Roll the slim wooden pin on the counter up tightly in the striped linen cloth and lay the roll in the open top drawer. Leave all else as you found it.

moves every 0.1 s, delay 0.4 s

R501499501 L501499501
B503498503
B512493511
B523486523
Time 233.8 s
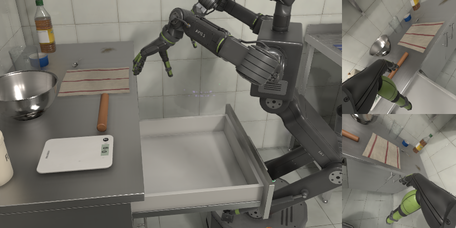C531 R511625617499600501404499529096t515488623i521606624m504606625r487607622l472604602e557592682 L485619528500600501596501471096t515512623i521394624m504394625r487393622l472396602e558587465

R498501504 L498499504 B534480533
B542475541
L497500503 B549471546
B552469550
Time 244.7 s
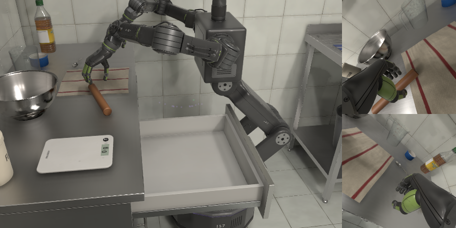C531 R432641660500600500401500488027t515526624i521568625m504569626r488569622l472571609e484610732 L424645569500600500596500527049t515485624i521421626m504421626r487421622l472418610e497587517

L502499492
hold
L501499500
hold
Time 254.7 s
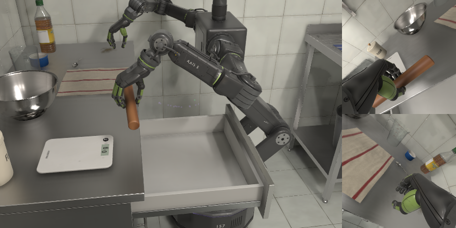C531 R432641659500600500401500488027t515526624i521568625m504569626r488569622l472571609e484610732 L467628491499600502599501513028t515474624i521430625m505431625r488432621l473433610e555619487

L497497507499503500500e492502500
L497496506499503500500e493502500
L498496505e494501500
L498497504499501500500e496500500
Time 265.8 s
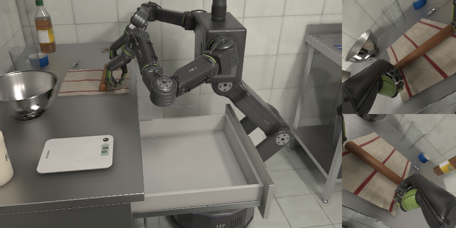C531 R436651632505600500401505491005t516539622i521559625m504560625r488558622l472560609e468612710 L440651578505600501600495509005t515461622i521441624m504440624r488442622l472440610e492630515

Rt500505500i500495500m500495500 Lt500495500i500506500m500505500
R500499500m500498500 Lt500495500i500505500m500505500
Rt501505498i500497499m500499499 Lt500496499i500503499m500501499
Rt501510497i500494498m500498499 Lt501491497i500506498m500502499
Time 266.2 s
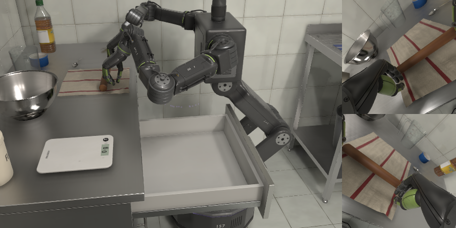C531 R434651632506600501401506491002t515538624i521556625m504555625r488552622l472554609e468612709 L439651578506600501599494508004t515463625i521444626m504444625r488449622l472446610e491630516

Rt501512496i499493497m500497499 Lt501487496i499508497m500503499
R503500500t501508497i499496498m500500499r500502500l500502500 L503500501t501491497i499505498m500501500r500498501l500498500
R505502501500500501500t501495500i500505500m500508501r500508500l499508501 L505502501500500501500t501504500i500496500m500492501r500490501l500493500
R508505502500500502500t501484501i500513501m500510500r500513500l499514501 L507505501500500502500t501516500i500487500m500489500r500487500l499486500
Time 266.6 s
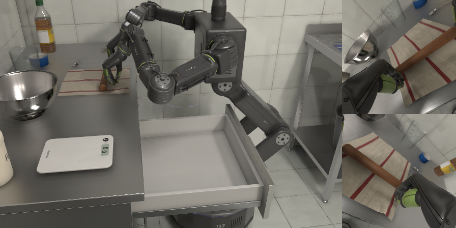C531 R434651632506600500401506491000t515543624i521552626m504552625r488551622l472553609e467612709 L439651578506600501599494509000t515458624i521448626m504448625r488449621l472447610e491630516

R510507502500500503500t500481501i500515500m500516501r500517500l500514500 L510507502500500503500t500519501i500484500m500484500r500484500l500488500
R510508501500499503500r500512500 L511508502500499503500
R510508501500500502500l501506499 L510507501t500507500r500494500l501493499
R509506502500500502500 L508506501500500501500
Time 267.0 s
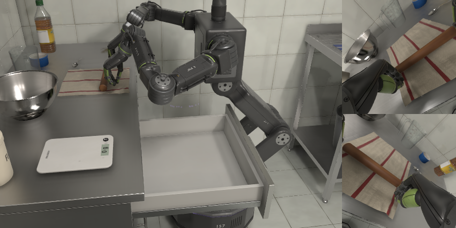C531 R436652632505600500401505491004t515539624i521558626m504558625r488558622l472561610e468613710 L441652579504600501600496509003t515461624i521444626m504442625r488441622l472440610e492631515

R506504501 L506504501499500502500
R504502500500500501500 L504502501l500499500
hold
hold
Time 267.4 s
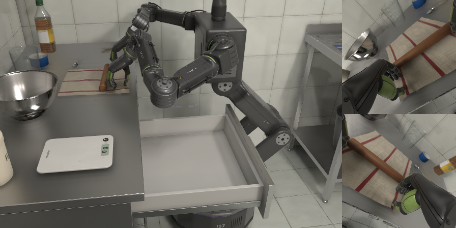C531 R439655632501600500400501491029t515525624i521569625m504569625r488570622l472571609e468614711 L444655579501600501600498510029t515475624i521431626m504431625r488431622l472430609e493633514

hold
R501502501 L501501501
R501506501 L500506501
R501508500 L500508500
R501507500 L501507500
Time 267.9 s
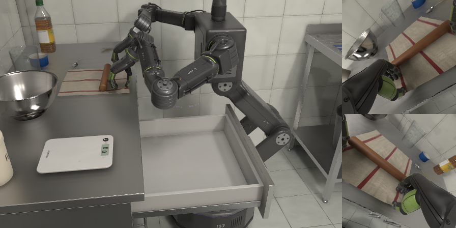C531 R440657632500600500400500490029t515525624i521569625m504569625r488570622l473572609e468615711 L445657580500600500600500510029t515475624i521431626m504431625r488430622l472428609e494634514

R501506500 L501506500
R502506500 L502506500
hold
R501505500t501499500i500501500 L501505500i501500499
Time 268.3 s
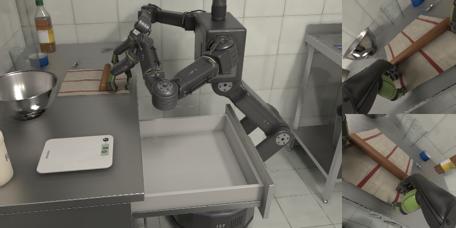C531 R440659633500600500400500490029t515525624i521569625m504569625r488570622l473572609e468616712 L445659580500600500600500510029t515475624i521431626m504431625r488430622l472428609e494635514

hold
R501504500
Ri501501500 L501504500
Lt501502501
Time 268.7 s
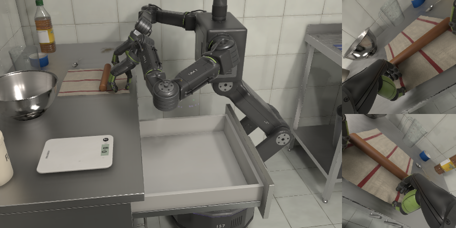C531 R440660632499600500400499491029t514525624i521569625m504569625r488570622l473572609e468617712 L445660580499600500600501510029t515475624i521431626m504431625r488430622l472428609e495636513

Ri501501501m500501501 Lt501498500r500504500l500505500
Rt502499501i500501501 Lt501493499i500502500m500501500
Lt501492499m500502500r500504500
R501504500 Lt501494499
Lt500499500r500502500l500502500
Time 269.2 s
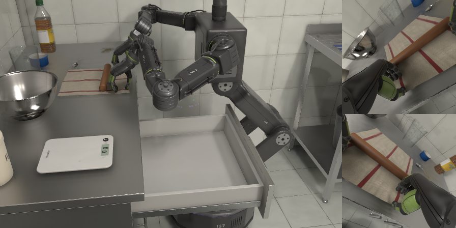C531 R440660632499600500400499491029t514525624i521569625m504569625r488570622l473572609e468617712 L445660580500600500600500510029t515475624i521431625m504431625r488430622l472428609e495635514

Lt500502500m500501500r500502500
Rt501501500i500499500m500499500r500498500l500499500 Ll500502500
R500504500t500506500i500495500m500495500r500494500l500495500 L501504500t500497499i500503500m500502500
R499504500 L500504499t501488497i499507499m500504499r500501500
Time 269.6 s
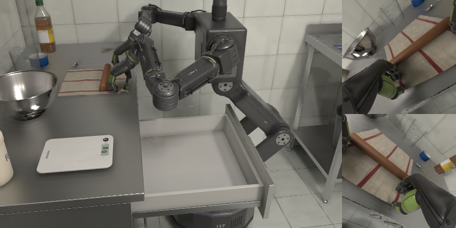C531 R440659632499600500400499490029t515524625i521569626m504569625r488570622l473572609e468616712 L445660580499600500600501510020t516468623i521432625m504433625r488435622l472433609e495636513

R499504500t500506500i500494500m500495500r500494500l500495500 L499503499t502483495i499510498m500505499
R499504500t500505500i500494500m500495500r500494500l500495500 L499503500t501485495i499509498m500505499r500501500l500501500
R498504500t500505500i500495500m500495500r500494500l500495500 L499503500t501491497i500507499m500504500r500502500l500503500
R498504501t500505500i500494500m500495500r500494500l500495500 L498502500t500494498i500505499m500503500r500503500
R498504501t500506500i500494500m500495500r500494500l500495500 L498502500i500505499m500503500r500503500l500503500
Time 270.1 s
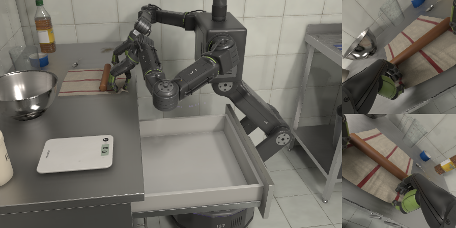C531 R440659632499600500400500490022t515528625i521565626m504565625r488565622l472568609e468616711 L444660580499600500600501510015t516465622i521435624m504435624r488437622l472435609e495636513

R498504501t500506500i500494500m500495500r500494500l500495500 L498502500t501492497i500506498m500503499r500503500l500503500
R498504500t500506500i500494500m500495500r500494500l500495500 L498502500t501491497r500503500
R498504500t501506500i500494500m500495500r500494500l500495500 L498502500i500507498m500502500
Rt501507500i500494499m500495500r500495499l500495500 L498503500r500502500l500502500
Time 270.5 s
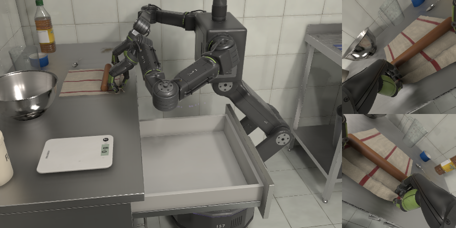C531 R439659632500600500400500490009t515534625i521557626m504559625r487557622l472561609e468617711 L443660579499600500600501510000t516455620i521442623m504442623r488440622l472438609e494636514

Rt501504499m500494500l501495500 Lt501491496m500502500
Rt501505498m500498499l501495500 Lt501490496i499508498r500501500
R500505501500500500500t502515495i499491497m500497498r500499500 Lm500502499r500501500
Rt503524491i498487495m500495497 L501503500l501501500
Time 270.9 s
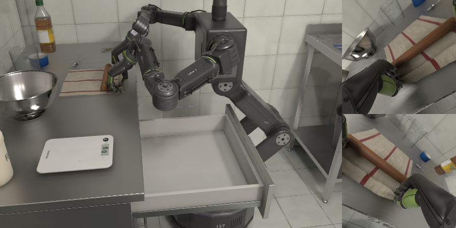C531 R438659632500600500400500490000t514538625i521552626m504553626r487551622l472556609e468617711 L442660579499600500600501510000t516455620i521441623m504444623r488443622l472440609e494636514

Rt504529488i498484493m501494496 Li500509497m500503499r500501500
Rm501494497 Lt501489495r500501500l500501500
R500503501t504527489 L501502500t501489496l500501500
R500501502 L501500500t501490496r500501500
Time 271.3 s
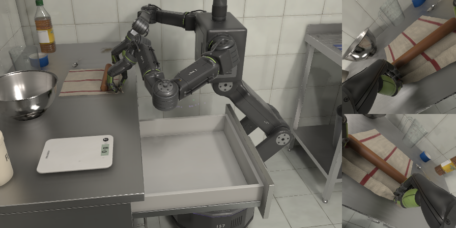C531 R437659632500600500400500490000t514538626i522551626m504551626r487547621l473550609e468617711 L442660579499600500600501510000t516455620i521442624m504445623r488444622l472442609e494636514

R498495502t505526490i501484494m500494497 L499494500
R495487501 L496486500i499509497l500501500
R491480500500500499500t505525490 L492480500500500499500
R488479499500500497500 L488479499501500497500
